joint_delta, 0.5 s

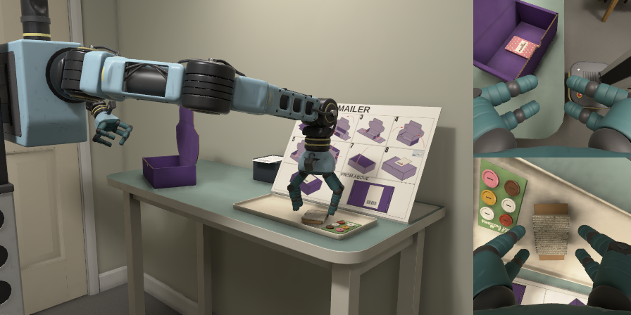R joints 77 69 -88 69 89 -80 -115, 489 -511 839, -1 0 -100, -43 90 1, 67, tips 19 -42 132, 19 41 131, -19 42 131, -19 -41 131. L joints 100 93 -113 119 131 -60 12, 372 240 921, 5 -74 -67, -100 -6 0, 30, tips 19 23 109, 19 -23 109, -19 -23 109, -19 23 109. Torso joints 655. Base. Camera -304 -1105 1126, 66 73 -17, 74 -67 0

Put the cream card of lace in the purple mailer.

R474488497484500531496500i500500500m500500500r500500500 L500499500499500500500501t500500500i500500500m500500500r500500500 B500500500
